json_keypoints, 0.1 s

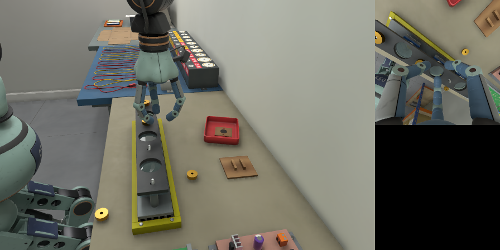R 327 -267 131, 0 0 -100, -17 -99 0, 34, tips 0 -25 146, 22 13 146, -22 13 147. Base. Camera 142 -744 414, 41 75 -52, 88 -47 1
{"arm": {"points": [326.3, -266.6, 251.3, 331.5, -240.6, 131.2, 322.2, -293.8, 131.4], "thumb": [0.0, -24.7, 146.3], "index": [21.8, 12.6, 146.1], "middle": [-21.5, 12.9, 146.7]}, "base": [0.0, 0.0, 0.000]}

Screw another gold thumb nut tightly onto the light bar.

{"arm": {"points": [341.3, -306.8, 241.2, 335.2, -281.4, 121.0, 348.2, -333.7, 121.3], "thumb": [0.0, -24.8, 146.3], "index": [21.9, 12.8, 146.1], "middle": [-21.3, 13.6, 145.9]}, "base": [-0.1, 0.1, 0.000]}
